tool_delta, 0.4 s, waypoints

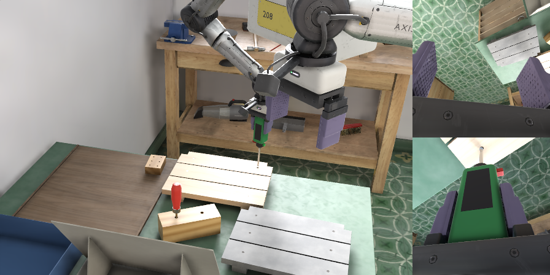R 214 871 1602, -1 100 0, -79 0 62, 42. L 149 355 667, 0 100 0, -60 0 80, 94. Base. Camera 1088, 1 50 87, 100 -2 0

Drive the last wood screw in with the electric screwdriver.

R501501509500499501490 L500499499 B500500500
